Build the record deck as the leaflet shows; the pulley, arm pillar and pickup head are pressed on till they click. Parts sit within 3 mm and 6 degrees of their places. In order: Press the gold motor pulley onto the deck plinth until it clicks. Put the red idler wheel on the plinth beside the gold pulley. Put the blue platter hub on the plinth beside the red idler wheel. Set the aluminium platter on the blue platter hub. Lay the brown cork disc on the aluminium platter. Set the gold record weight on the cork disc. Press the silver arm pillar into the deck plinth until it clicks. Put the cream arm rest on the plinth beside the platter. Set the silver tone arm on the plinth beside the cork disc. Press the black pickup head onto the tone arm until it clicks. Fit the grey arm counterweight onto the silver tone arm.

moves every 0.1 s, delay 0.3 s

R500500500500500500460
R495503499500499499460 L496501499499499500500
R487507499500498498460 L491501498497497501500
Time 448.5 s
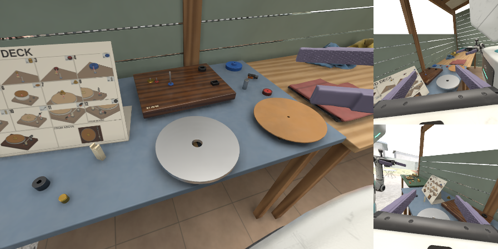C544 R548530316405507530530499595128e609592261 L432517265559507581581503441128e390587205 E474544

R475512500500497496500 L483502497494494502500
R463518503500495493500 L475504495491490503500
R457523507500493491500 L470505494490488503500
R455524512500493491500 L469505493489488503500
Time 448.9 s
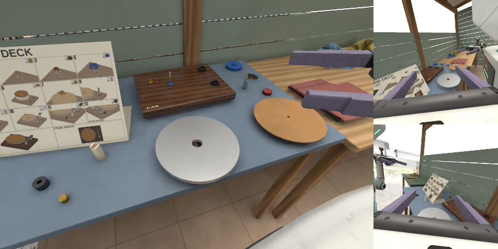C544 R542533316404510527527499596128e608593262 L428517264555512583583501445128e387584202 E474544

R453523513500493492460 L471504494490490503500
R452522511500494493460 L476503494491491503500
R451521508500495493464 L482503496493493502500
R450520504500495493500 L488502497496495501500
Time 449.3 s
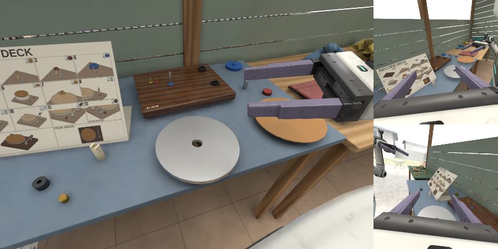C544 R522544320404522516515496599085e613586270 L415519261539528588592498460128e381575193 E474544

R453518500500495494500 L493502499
R459516497500496495500e507461532 L498501500499499500500
R463515495500497496500e499472530 L500500500
R464516491500497496500e482496531
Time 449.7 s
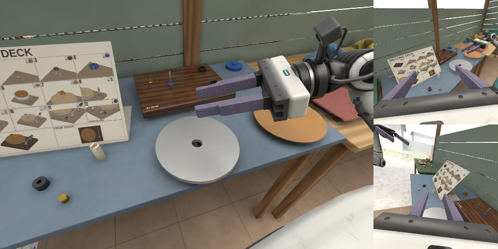C544 R500552322406532507506495600049e617572284 L409520260532535588594497467128e380571189 E474544

R462516488500497496500e468514532
R459517483500496495500e459519533
R458519477500495494500e453520531
R459520472500494493500
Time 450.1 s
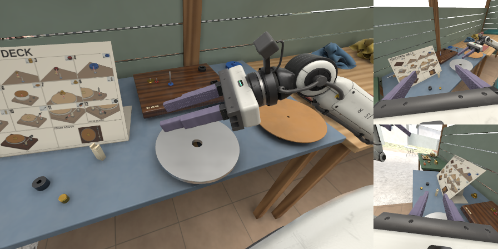C544 R484560318408539502500495600049e610568298 L409520260531535588595497468128e379570189 E474544

R460521469500494493500
R459522473500494492500
R456523480500494492500
R454523487500493492500
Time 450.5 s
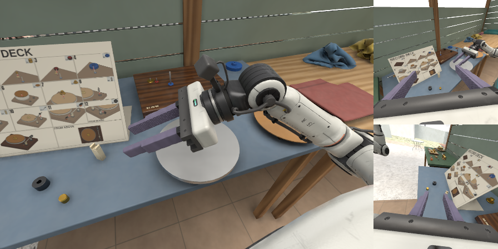C544 R466569306412548494491495599049e589577310 L409520260531535588595497468128e379570189 E474544

R453523491500493492500
R454524492500494493500
R455525493499494493500
R461526495499495494500
